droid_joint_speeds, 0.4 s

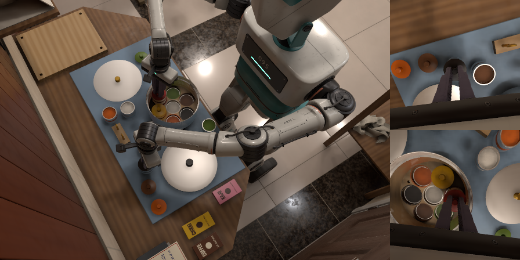R joints 98 56 -100 120 -91 81 -136, 414 -219 88, 9 3 -100, 34 -94 0, 14. L joints 96 -5 -112 43 -73 75 -144, 603 -11 69, 10 -2 -99, -18 -98 0, 14. Torso joints 342. Base. Camera 711 334 1259, -26 -27 -93, -82 57 6

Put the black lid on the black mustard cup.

[-0.01, -0.03, -0.12, -0.03, -0.06, -0.11, 0.00, 0.78, -0.09, -0.05, -0.01, -0.12, -0.02, -0.03, -0.06, 1.00, -0.006, 0.000, 0.000, 0.000]
